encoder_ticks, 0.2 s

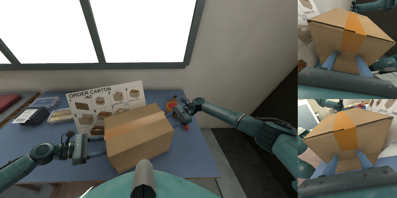R joints 56 37 -76 63 139 -78 -105, 463 -113 130, -31 87 -38, 94 34 0, 60. L joints -14 60 -16 113 121 -40 -84, 354 190 132, 31 -87 -38, -94 -34 1, 60. Torso joints 430. Base. Head -2 41. Camera 114 -3 616, 75 -3 -66, -3 -100 0
2680,2469,1185,2762,3631,1165,850,60,1886,2736,1865,3336,3429,1592,1087,60,430,0,0,2048,2025,2514

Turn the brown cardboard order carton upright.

2705,2476,1180,2785,3653,1147,922,60,1885,2761,1886,3364,3464,1586,1143,60,431,0,0,2048,2025,2514
